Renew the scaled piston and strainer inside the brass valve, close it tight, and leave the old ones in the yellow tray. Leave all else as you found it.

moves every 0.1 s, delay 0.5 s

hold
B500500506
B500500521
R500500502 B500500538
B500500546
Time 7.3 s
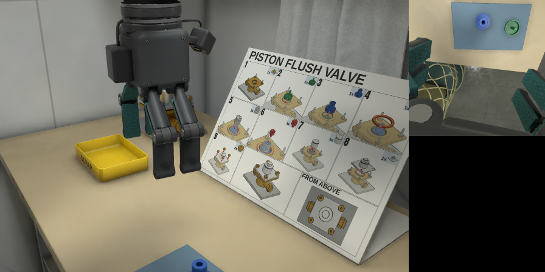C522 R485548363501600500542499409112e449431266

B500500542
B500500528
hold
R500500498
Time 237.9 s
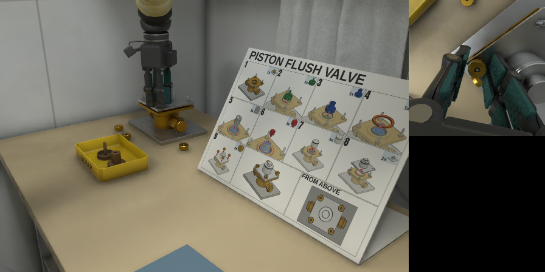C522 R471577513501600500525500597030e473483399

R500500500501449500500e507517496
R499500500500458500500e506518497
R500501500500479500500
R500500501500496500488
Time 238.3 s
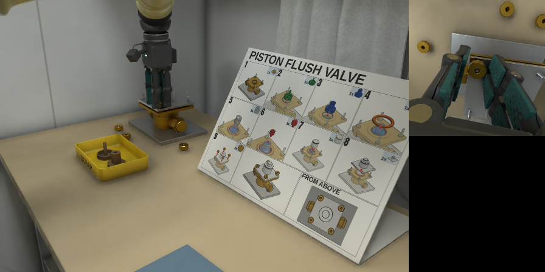C522 R470577513500600500448501585030e475488398

R500500501500504500500
R500500500500515500500e497492502
R500500500500534500500
R499500500500548500500
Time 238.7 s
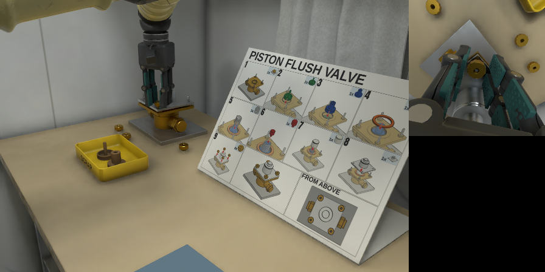C522 R470577513500600500406500535030e478495396

R499500500499552500500e495488503
R499500500499551500500
R499500500499551500500e495491504
R499500500499552500500
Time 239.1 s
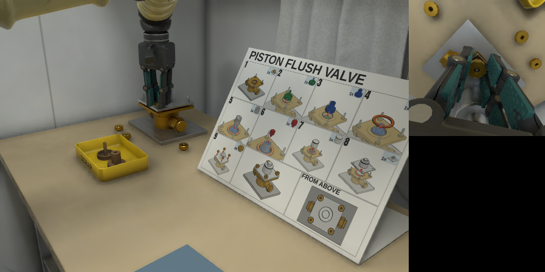C522 R470577513500600500413500550022e477494396

R500500500499551500500e493488504
R500500500499551500500
R499500500499552500500e492487505
R499500500499552500500
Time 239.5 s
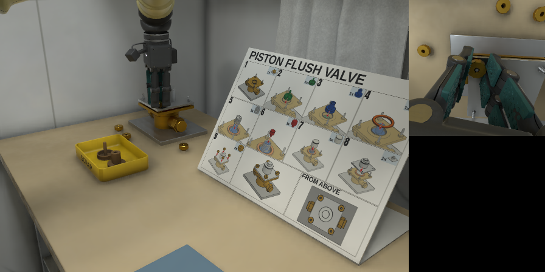C522 R470578513500600500474500597021e475488398

R499500500499551500500e491487506
R499500500499551500500
R499500500499552500500e490487507
R499500500499553500500
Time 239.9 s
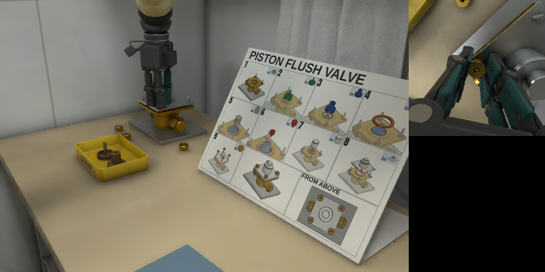C522 R470578513500600500551500586021e472482399

R500500500499554500500e487486508
R499500500499554500500
R499500500499554500500e485485509
R499501500499554500500
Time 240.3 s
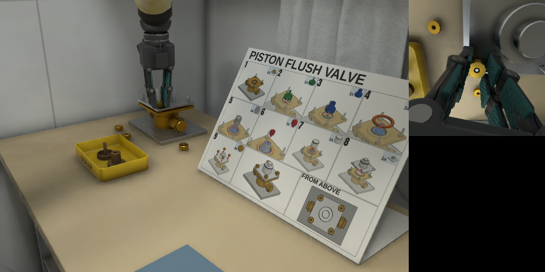C522 R470578513500600500597500524021e469476401

R499501500499554499500e482485510
R499501500499554499500
R499501500499554500500
R500501500499553500500e480487512
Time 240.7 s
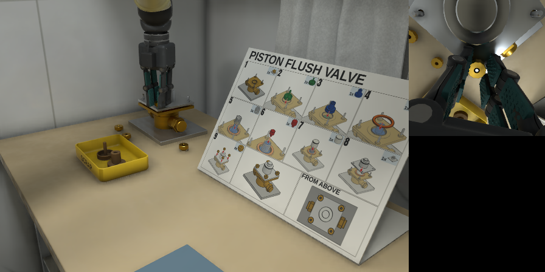C522 R470578513500600500583500445021e463470405

R500501500499536500500
hold
R500500500500502500500
hold
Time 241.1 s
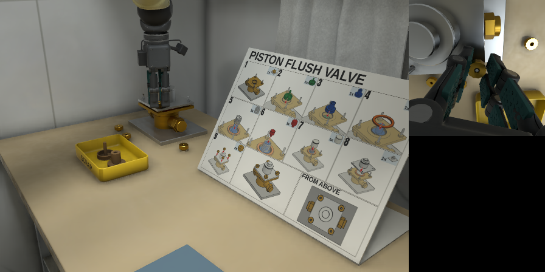C522 R470578513500600500515500401021e456463409

R500500500500499500510
R499500500500497500509
R500500500500493500500
R500499500500477500500
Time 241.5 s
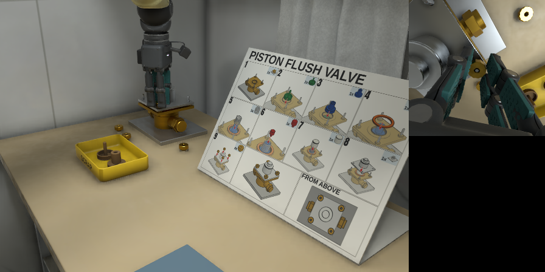C522 R470578513500600500473500404021e450459412

R500499500500458500500e517512491
R500500500500448500500
R501501499500446500500e521517489
R499500500501446500500
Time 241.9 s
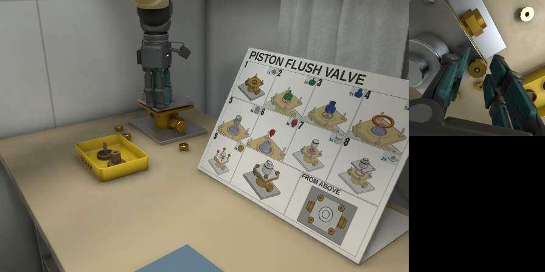C522 R470578513500600500476500403030e450459412

R499500500501446500500
R500500500500446500500e516517491
R500500500500446500500
R500500500500446500500e514517492
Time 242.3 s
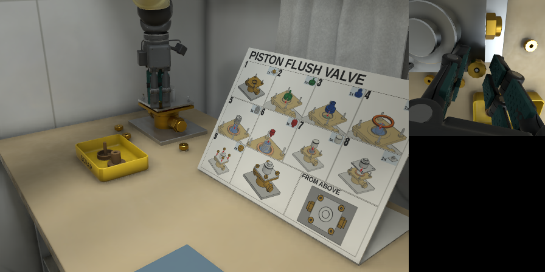C522 R470578513500600499548499412030e458465408

R500499500500446500500
R499500500500447500500
R500500501501448500500e511515494
R500501500500448500500
